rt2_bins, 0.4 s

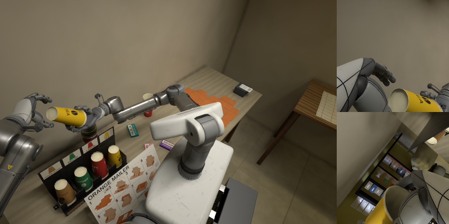R 614 -56 496, 10 71 70, 9 69 -72, 65, tips 12 11 134, 25 91 135, 6 94 136, -11 90 132. L 612 31 586, 8 -62 -78, -73 50 -47, 79, tips 11 -4 134, 26 -98 136, 7 -100 135, -10 -44 71. Base. Camera 17 325 1164, 28 -67 -69, -87 -48 12

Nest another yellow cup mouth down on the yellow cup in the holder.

0 128 128 128 128 128 128 100 129 126 128 128 129 128 128 128 128 128 129 127 126 113 113 128 128 128 138 130 118 128 128 139 128 128 139 128 128 128 128 128 128 128
